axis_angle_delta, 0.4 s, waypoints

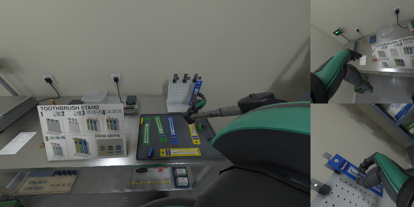R 461 -637 167, 86 -50 9, -51 -86 4, 21, tips 16 22 125, 23 59 126, 6 58 125, -10 43 56, -22 42 51. L 459 292 485, 0 1 -100, -100 0 0, 96, tips 15 12 123, 21 -106 124, 4 -106 125, -13 -107 122, -28 -104 102. Base. Head -31 39. Camera 75 -45 603, 66 -41 -63, -52 -85 0

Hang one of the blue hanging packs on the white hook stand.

right position: 2.2 -1.4 -0.2; rotation: -0.83 0.09 -0.54 0.8; gripper: 0.6; thumb: 0.1 1.7 -0.4; index: -0.1 -1.0 -0.3; middle: 0.0 -0.6 -0.3; ring: 0.0 0.0 0.0; little: 0.0 0.0 0.0
left position: 0.0 0.0 0.0
base: 0.0 0.0 0.0
